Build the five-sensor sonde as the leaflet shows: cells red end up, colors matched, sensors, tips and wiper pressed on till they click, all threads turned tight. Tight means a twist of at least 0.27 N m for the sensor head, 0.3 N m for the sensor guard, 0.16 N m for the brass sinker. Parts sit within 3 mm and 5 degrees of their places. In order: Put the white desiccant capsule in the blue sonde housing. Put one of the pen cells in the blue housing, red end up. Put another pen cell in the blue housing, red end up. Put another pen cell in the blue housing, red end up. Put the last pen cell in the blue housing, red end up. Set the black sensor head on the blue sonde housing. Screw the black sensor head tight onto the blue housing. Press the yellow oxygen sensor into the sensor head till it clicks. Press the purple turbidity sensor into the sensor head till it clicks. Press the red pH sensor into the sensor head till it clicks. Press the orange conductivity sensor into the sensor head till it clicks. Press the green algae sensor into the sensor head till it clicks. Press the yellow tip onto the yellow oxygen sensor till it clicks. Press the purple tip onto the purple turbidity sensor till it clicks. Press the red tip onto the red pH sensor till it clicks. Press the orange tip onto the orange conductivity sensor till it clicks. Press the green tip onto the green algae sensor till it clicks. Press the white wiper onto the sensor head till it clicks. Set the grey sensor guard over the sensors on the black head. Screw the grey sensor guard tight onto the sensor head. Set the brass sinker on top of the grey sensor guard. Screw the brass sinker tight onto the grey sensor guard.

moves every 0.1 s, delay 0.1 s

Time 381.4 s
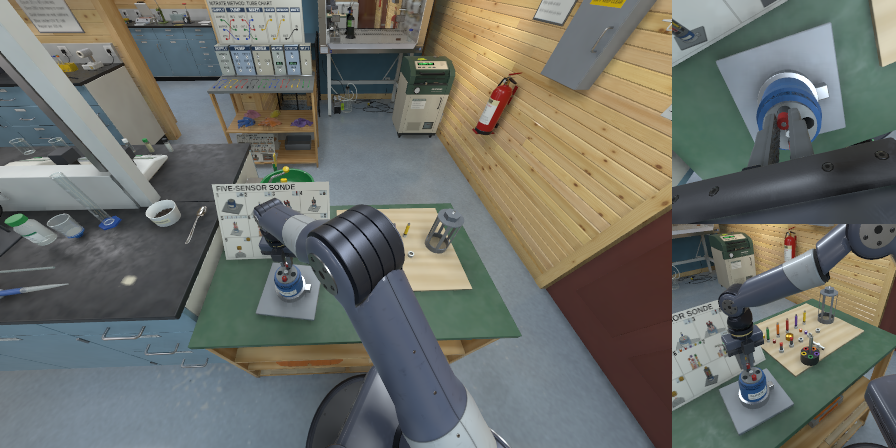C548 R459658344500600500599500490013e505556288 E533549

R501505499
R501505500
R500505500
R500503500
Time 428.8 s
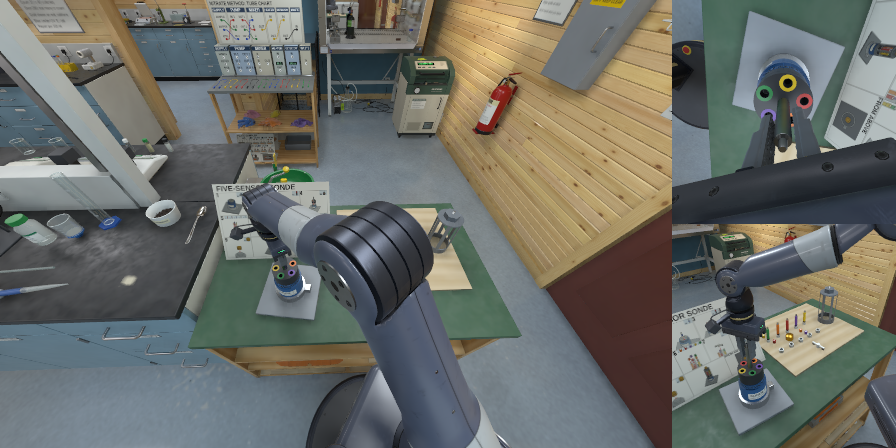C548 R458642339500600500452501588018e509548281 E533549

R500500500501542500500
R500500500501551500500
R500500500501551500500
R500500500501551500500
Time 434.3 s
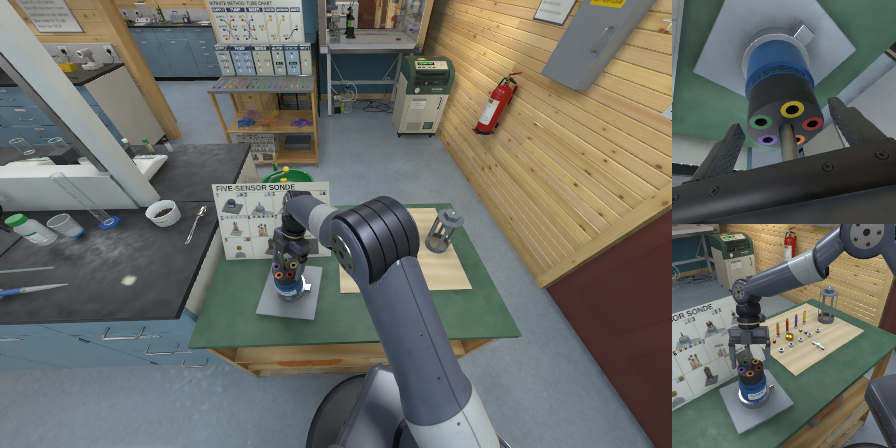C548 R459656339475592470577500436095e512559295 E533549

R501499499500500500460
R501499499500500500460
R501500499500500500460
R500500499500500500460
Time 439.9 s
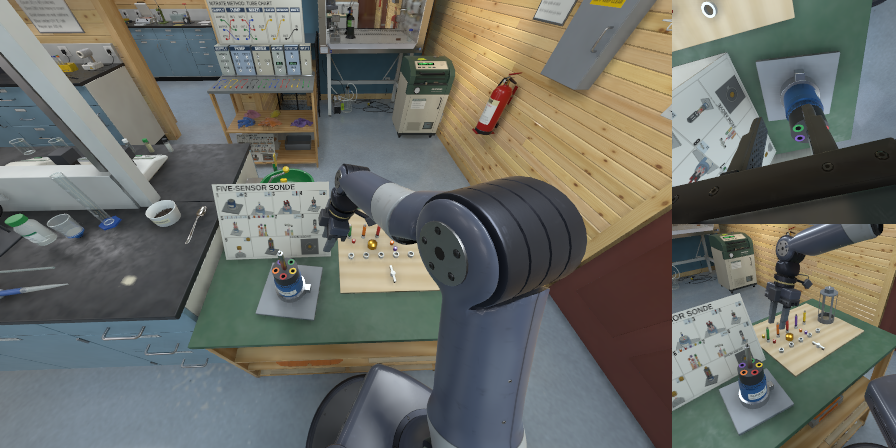C548 R494634349471596497510500400037e533538279 E533549

R550513516500501495500
R549513519501501495500
R549513522501501495500
R548513523501501495500
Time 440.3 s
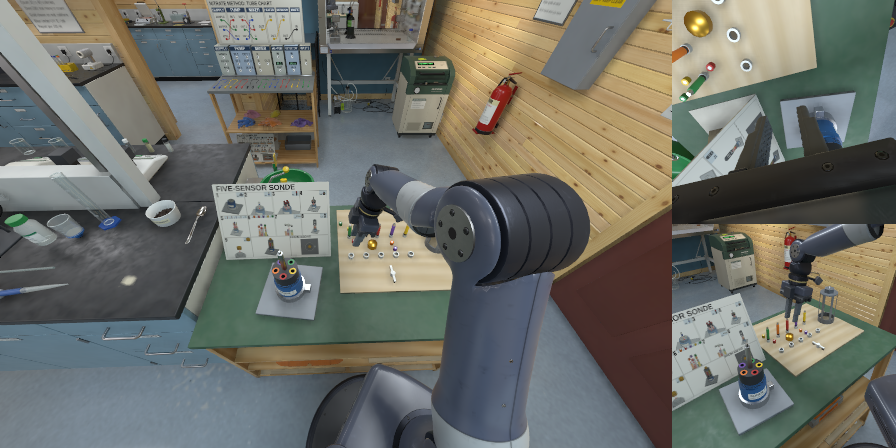C548 R515640358478597498508500400031e539541285 E533549

R547514525500501495500
R545513527500501495500
R544513530501501495500
R542513532501501495500
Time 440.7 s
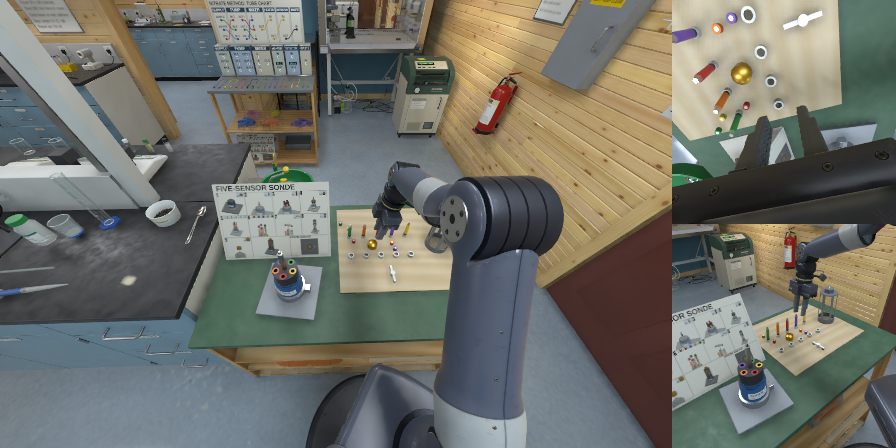C548 R536646370485599499507500400031e546548294 E533549

R541513532501501495500
R540513533501502495500
R541512534501502495500
R541513533501501495500
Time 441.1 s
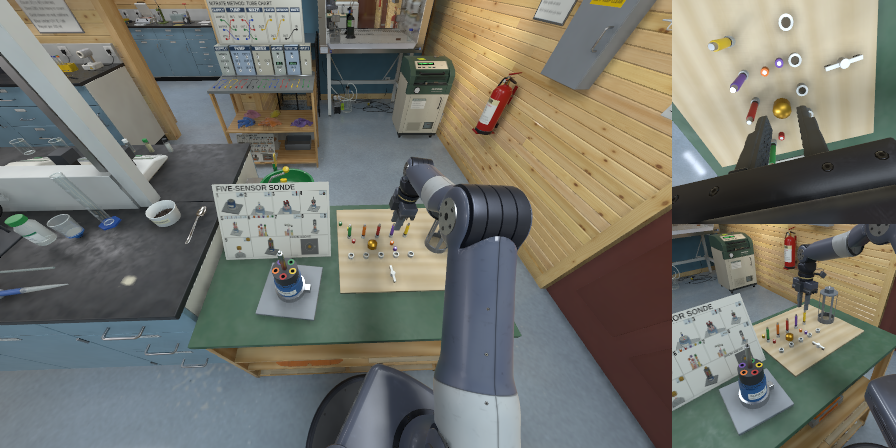C548 R554652385492600499504500400031e553560306 E533549

R539515531501501495500
R536518529501501496500
R525522520501501497500
R514524511501500497500
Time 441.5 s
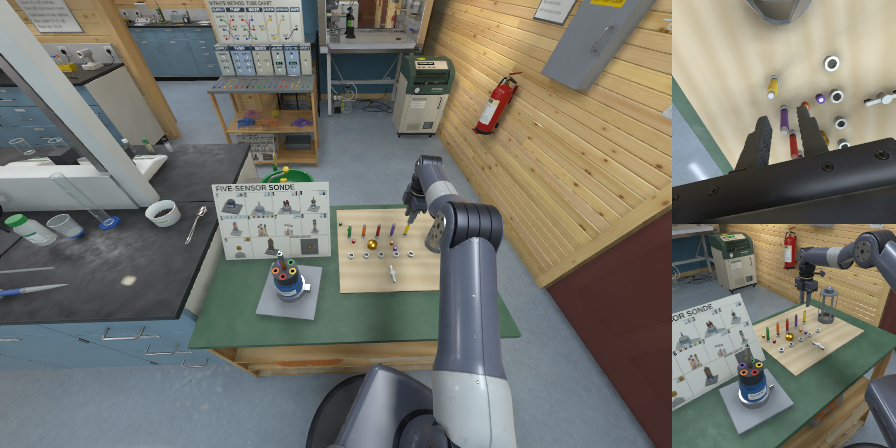C548 R570660398498600500503500400031e559579316 E533549

R506515504
hold
R500499499
hold
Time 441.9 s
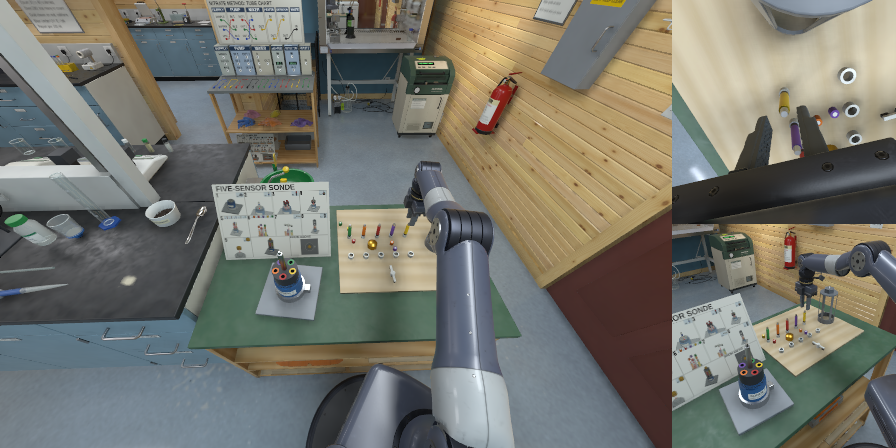C548 R572665401500600501503501400031e561586319 E533549

hold
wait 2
R500509498
R500520498500501500500
R500524498
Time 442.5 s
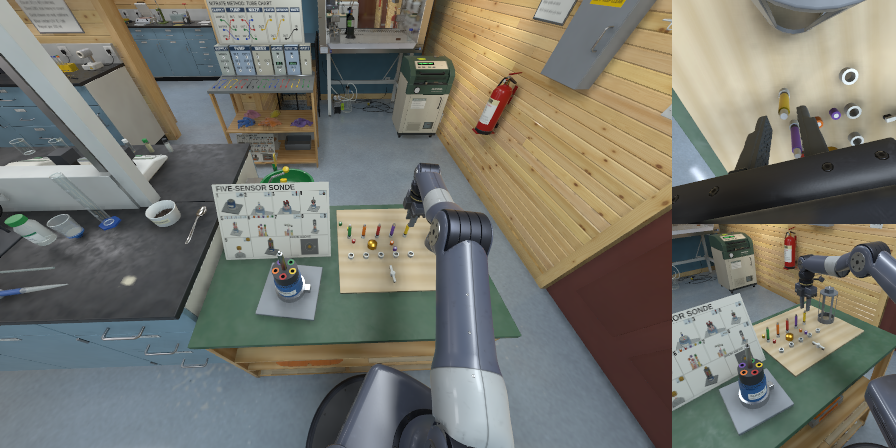C548 R572668401500600500503500400031e561587319 E533549

R500521498499500500500
R500511499
hold
hold
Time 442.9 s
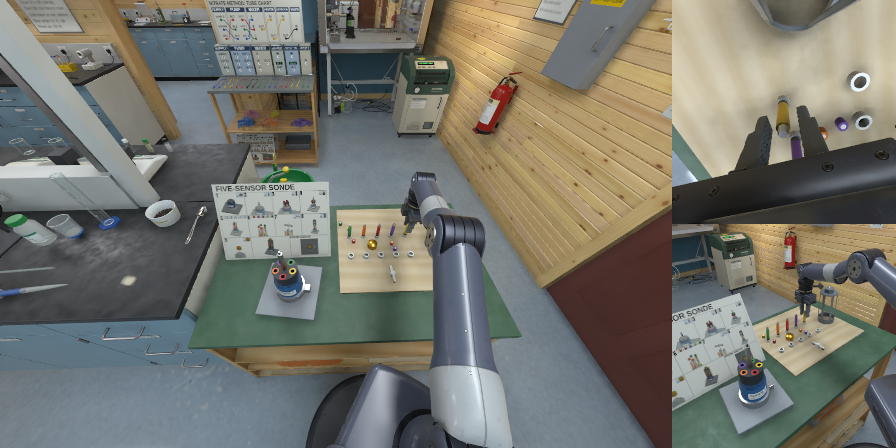C548 R572676400500600499503499400031e561592321 E533549

R500499499501500500469
hold
hold
hold
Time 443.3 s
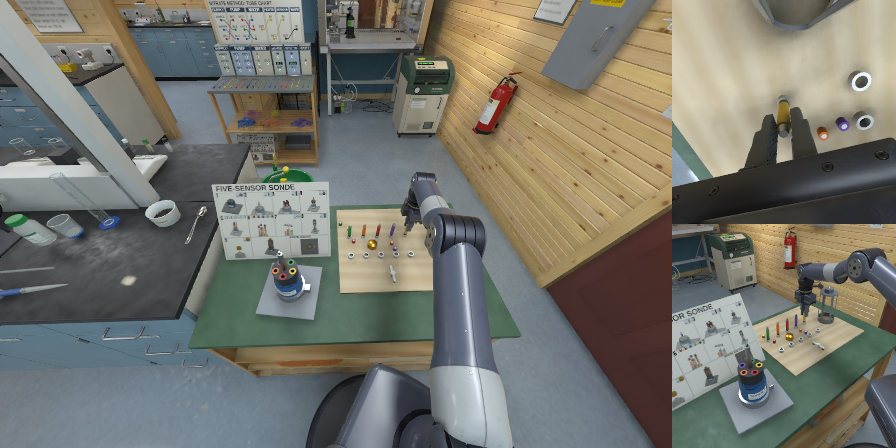C548 R572676401500600500503500400014e561592321 E533549

hold
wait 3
R499487498
R496476496500501500500
R483471488500502500500
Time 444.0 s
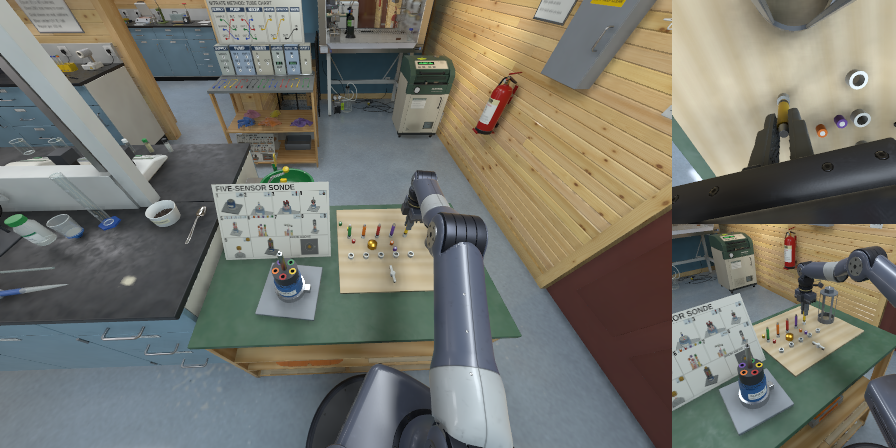C548 R571672400500600500502500400013e561590320 E533549

R470475481500503500500
R461478476500504500500
R458481474500504500500
R457483473500504500500
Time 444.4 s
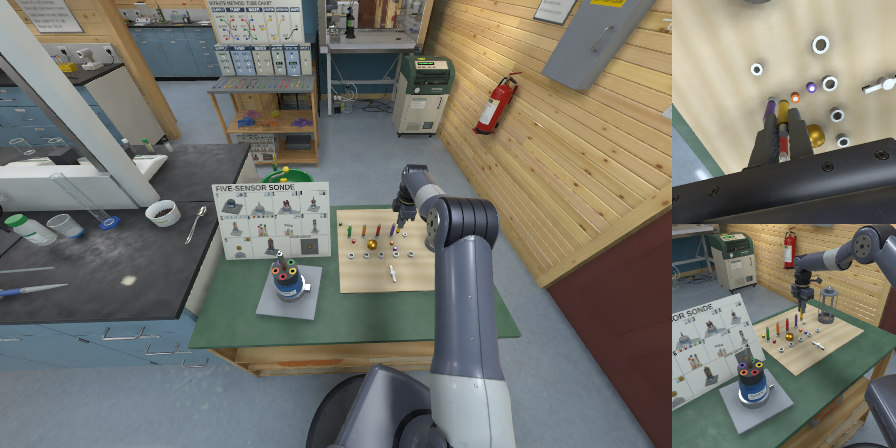C548 R558663392500600500497500400013e555574315 E533549

R457484473499504501500
R457484474499504501500
R457483474500504500500
R456483473500504500500
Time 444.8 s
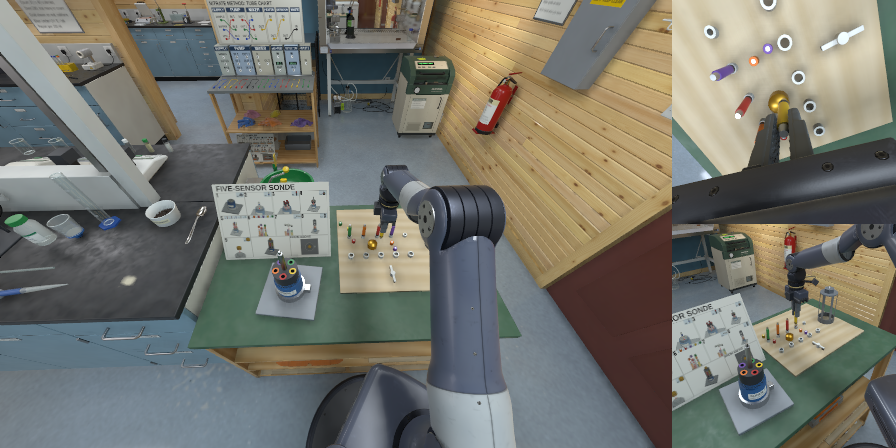C548 R538656381500600500491500400013e545561306 E533549

R457484473500504500500
R457484474500504501500
R457483473500504501500
R457483473500504500500
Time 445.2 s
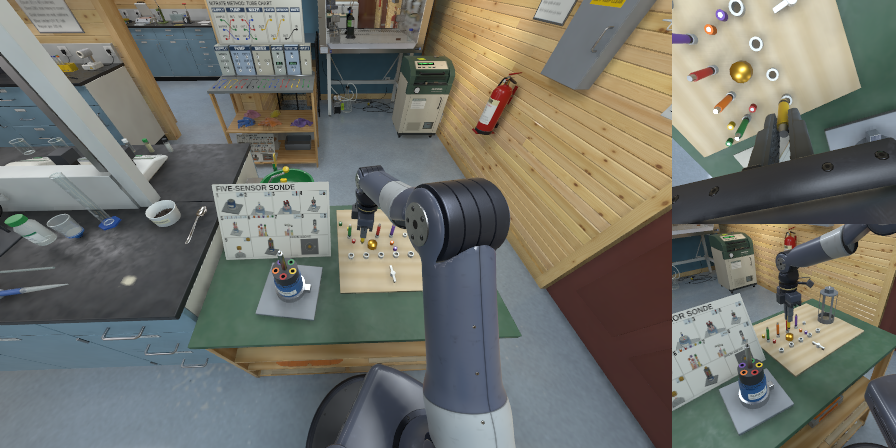C548 R519649369500600500485500401013e536552297 E533549

R457484474499504500500
R457484474499504500500
R457485474500504501500
R457484474500504501500
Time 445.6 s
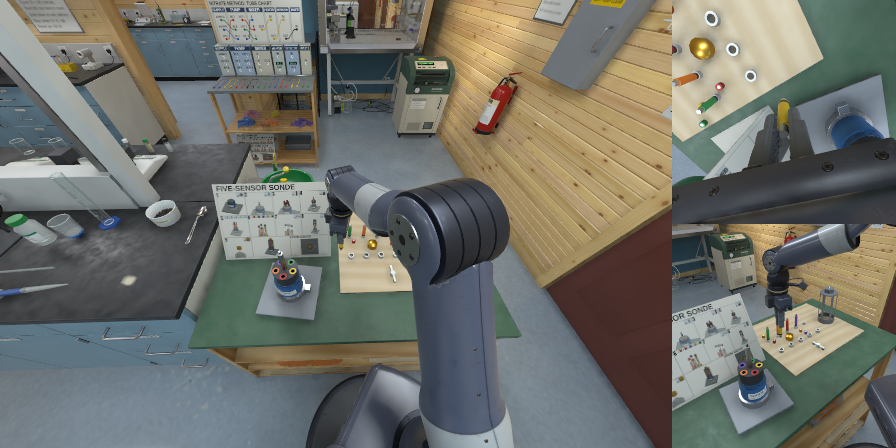C548 R500642358500600500479500402013e528546289 E533549

R458484473500504500500
R457484473500504500500
R456485473500504500500
R457487474500504501500
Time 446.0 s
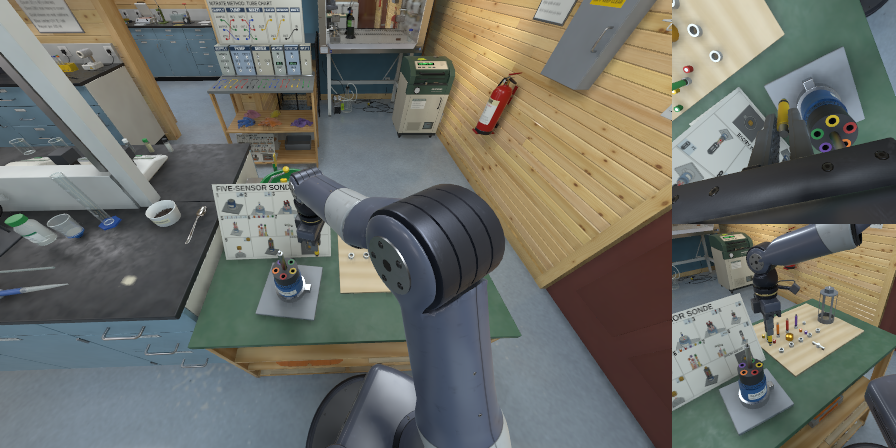C548 R481635346501600500473500404013e522542281 E533549

R459492476500504501500
R471504482500503500500
R483515489
R494513495
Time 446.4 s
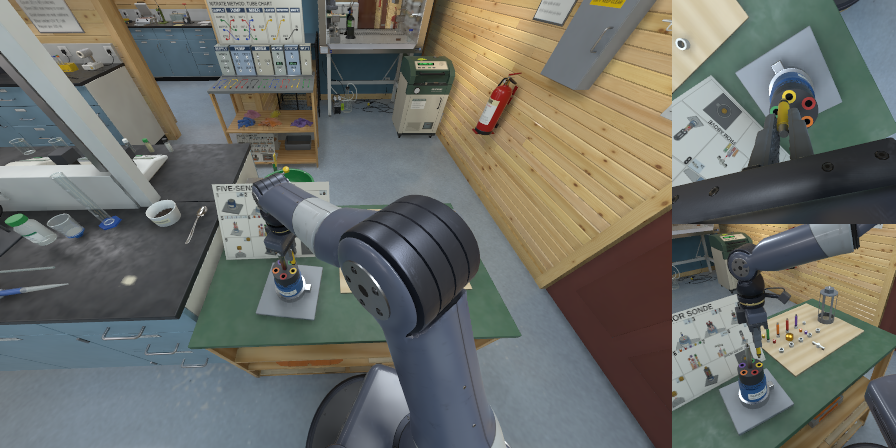C548 R466635337501600500468500405013e515542277 E533549

R500505499500501501500
hold
hold
hold
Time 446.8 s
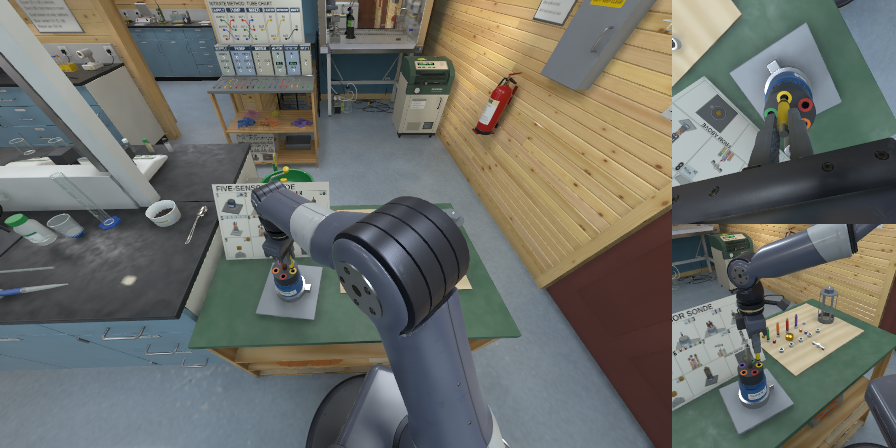C548 R465638337500600500467500406013e513543277 E533549

R501500499
R501503498
R501505498
R501505499
R501504499
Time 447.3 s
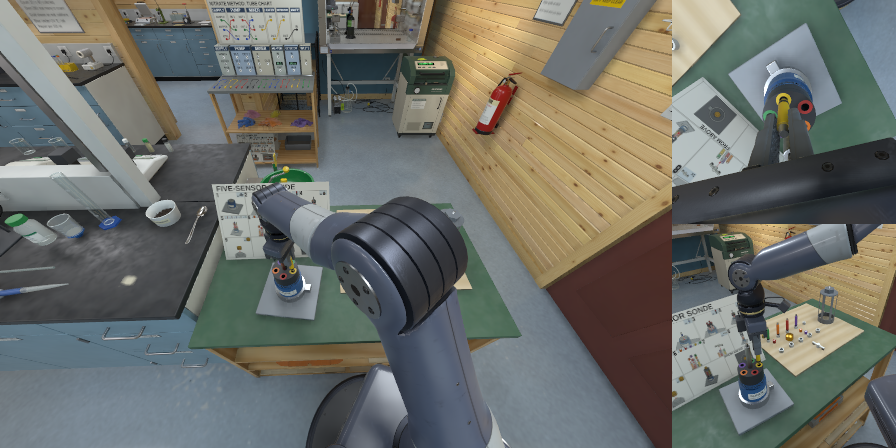C548 R465639336500600500467500406013e513544277 E533549

R501505499
R501505499
R501505499
R501504499
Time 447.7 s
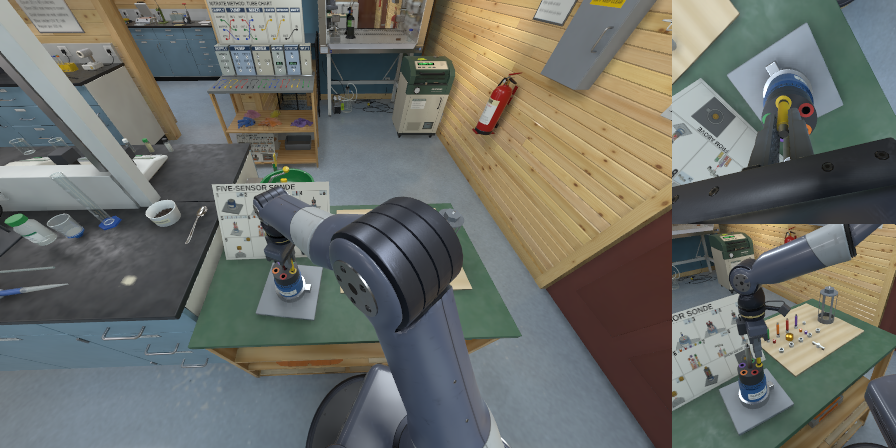C548 R465642336500600500467500406013e513544278 E533549

R501504499
R501504499
R501506499
R501507499
R501508499
R501510499
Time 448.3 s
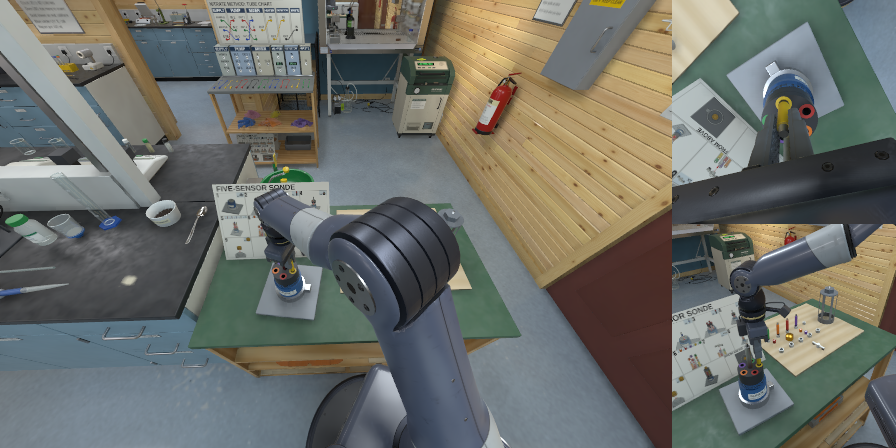C548 R465643337500600501467500406013e512545279 E533549

R501511498
R501499500
R501499499
hold
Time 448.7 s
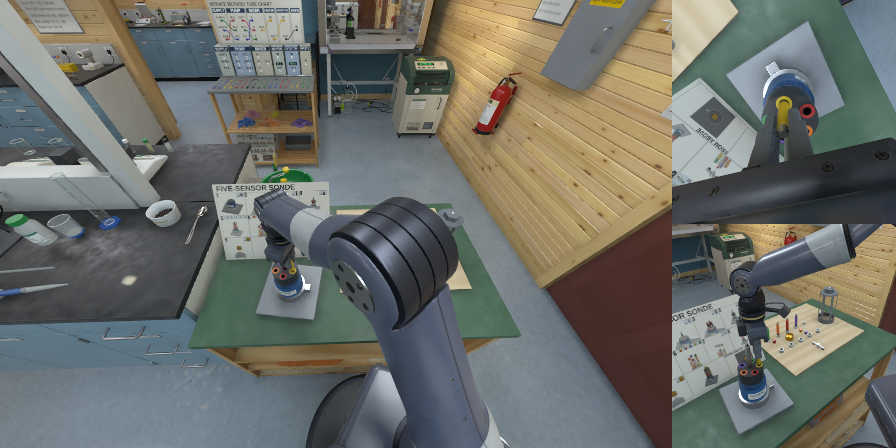C548 R465643337500600500467500406013e512545279 E533549

hold
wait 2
R501498498
R501496498
hold
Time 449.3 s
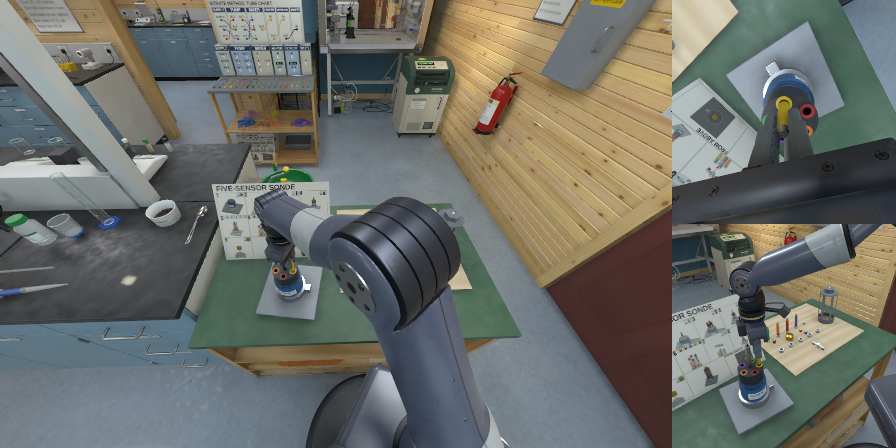C548 R465643336500600500467500406013e513545278 E533549

hold
R501497498500499500510
R501498498
hold
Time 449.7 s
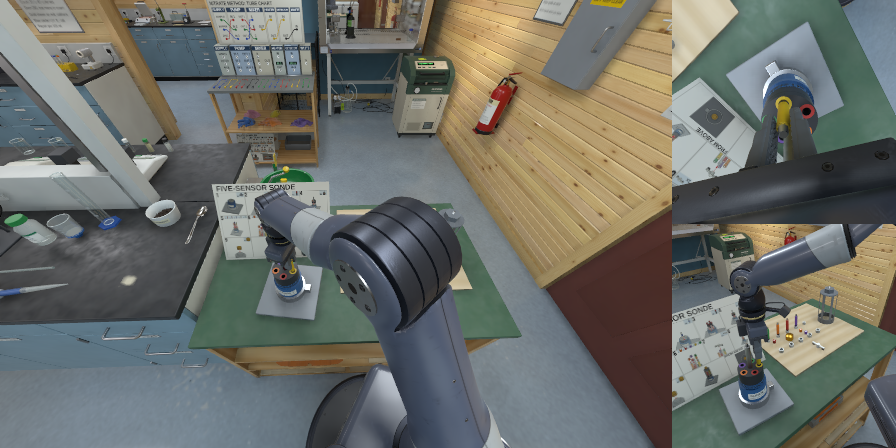C548 R465642336500600500468500405021e513544278 E533549

hold
R500500500
hold
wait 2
R501488499
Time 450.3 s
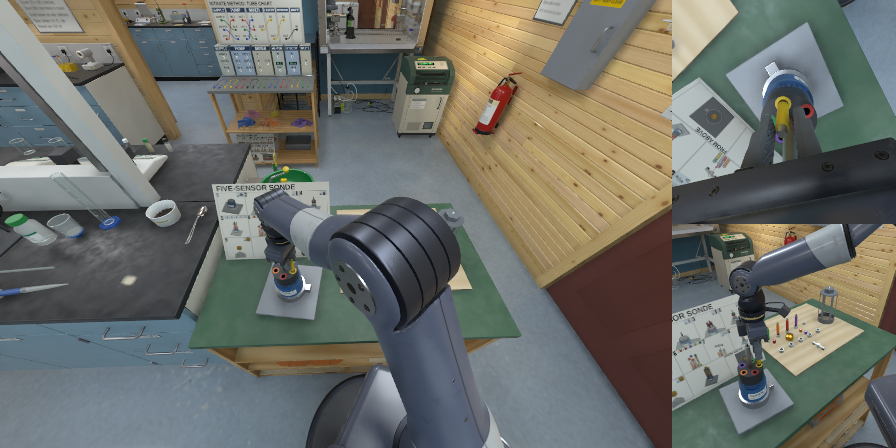C548 R465643336500600500468500405023e513545278 E533549

R501477500
R502470500
R506471503499501500507
R519482512
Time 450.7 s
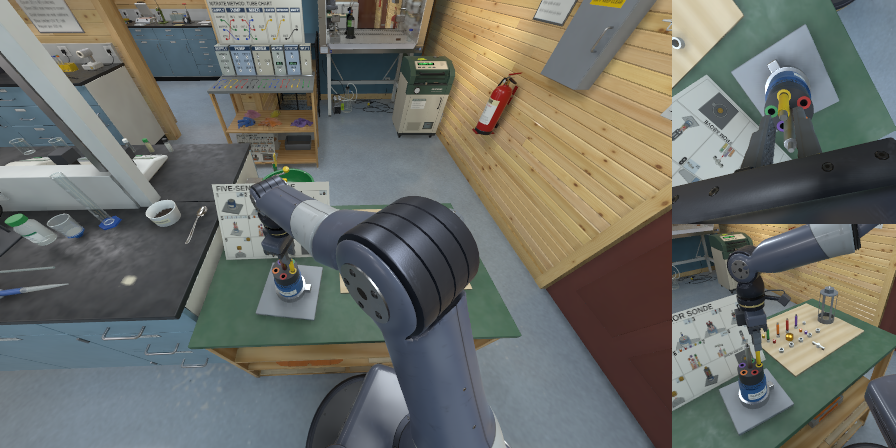C548 R465633336500600500468500405023e514542276 E533549

R533496521
R540506526500501500500
R541511527
R542513527
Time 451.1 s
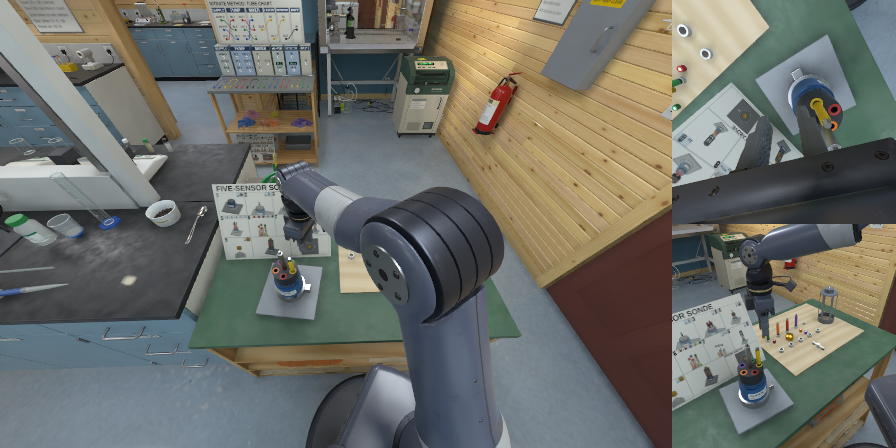C548 R479632346499600499466499406030e520542279 E533549

R543514528500501499500
R543514528
R542514527501501500500
R542513527501501500500
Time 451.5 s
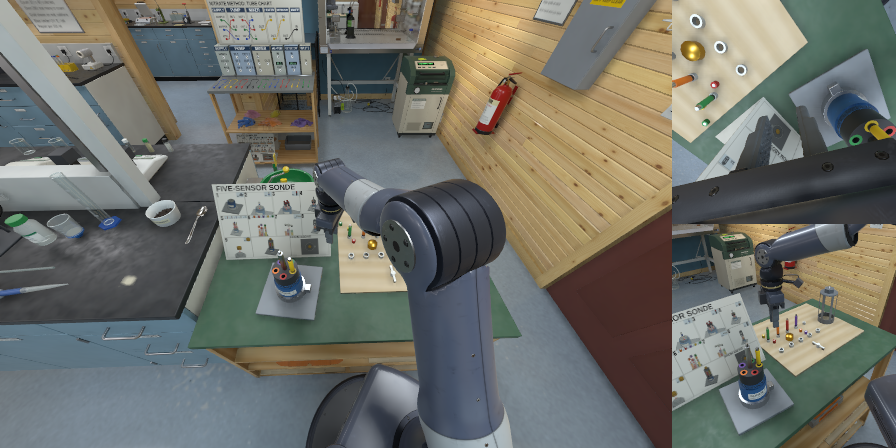C548 R497638359500600499465499406030e526545287 E533549

R542513526
R542513527500501500500
R541513527
R542514527501501500500
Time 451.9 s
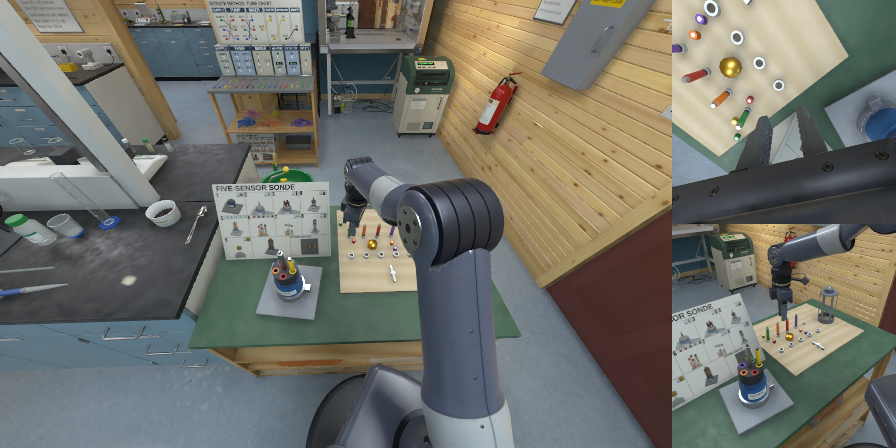C548 R516644371500600499464499407030e533550295 E533549

R542514527501501499500
R541513526500501499500
R541513526500501500500
R542513527501501500500
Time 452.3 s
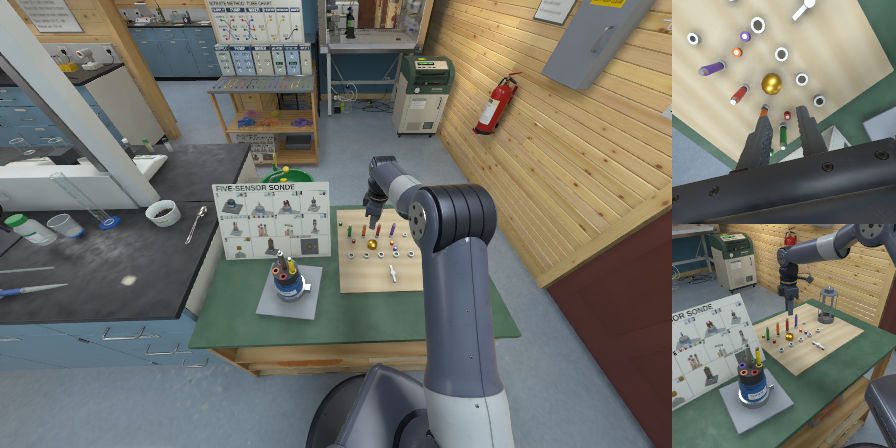C548 R534651384500600499462499407030e541559305 E533549

R542514527501501500500
R539516526500501500500
R536519524
R525522515501501499500
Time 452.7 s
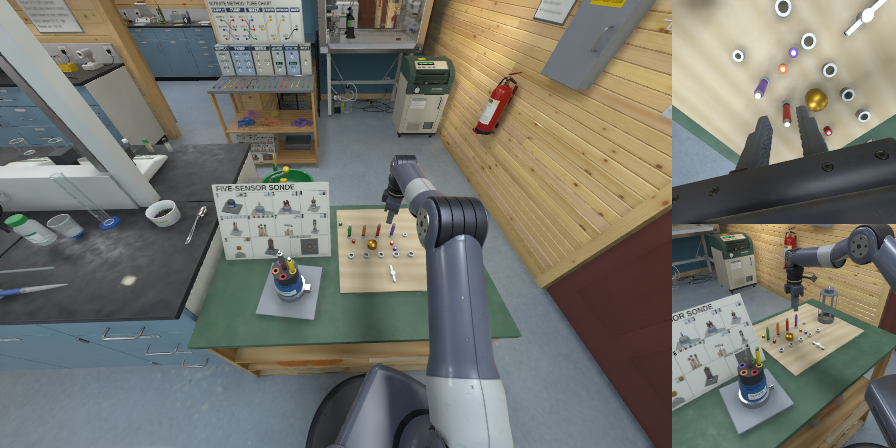C548 R552658396500600499461499408030e549573314 E533549

R514523507
R505514502
R502505500
hold
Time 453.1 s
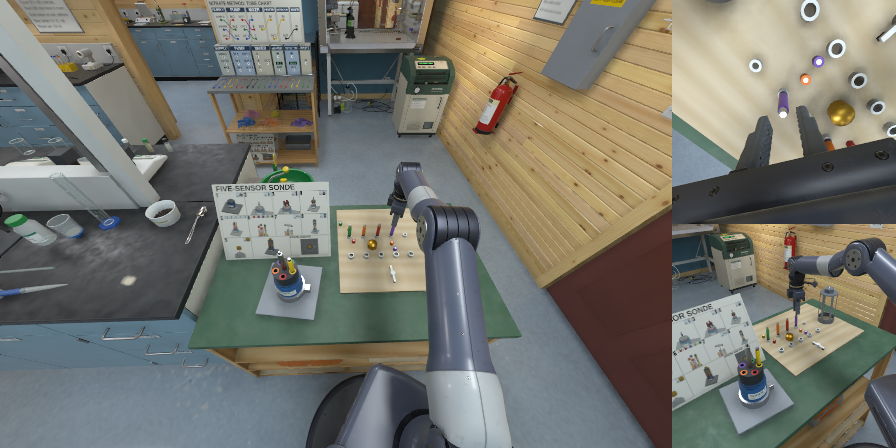C548 R557666400500600500460500408030e553583319 E533549

hold
R500509499
R500519499
R500523499
R500520499
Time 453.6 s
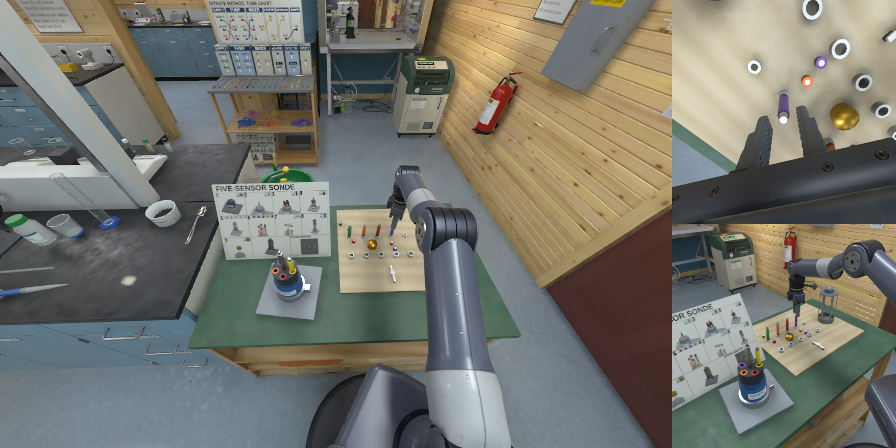C548 R557670400501600500460500408030e553586320 E533549

R500512499
hold
hold
R500498499500500501470
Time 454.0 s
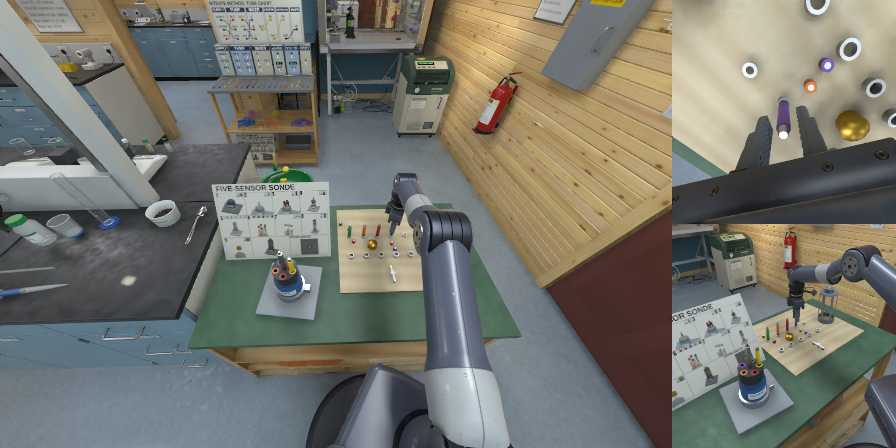C548 R557676400501600500460500408030e553589321 E533549

hold
hold
hold
hold
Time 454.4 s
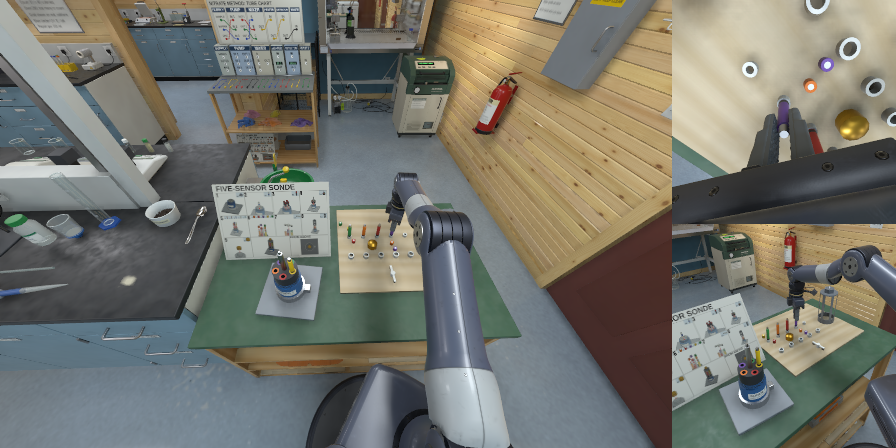C548 R557676400500600500460500408013e553589321 E533549

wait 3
R501487499
R500472499
R499458498500501500500
R498452497
